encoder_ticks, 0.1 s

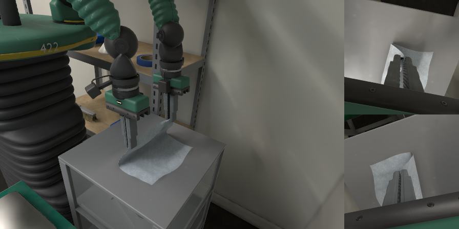R joints -12 54 15 91 -27 33 -42, 528 -15 968, 10 -1 -100, -99 9 -10, 2. L joints 7 51 13 98 -22 28 -75, 544 171 968, 10 -1 -99, 99 -9 10, 8. Torso joints 804. Camera 835 -372 1340, -40 76 -51, 85 51 9
1914,2667,2218,3089,1737,2422,1572,2,2126,2633,2198,3158,1799,2361,1194,8,804

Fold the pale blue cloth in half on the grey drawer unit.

1916,2731,2209,3002,1730,2428,1558,0,2113,2703,2195,3064,1792,2368,1187,9,804
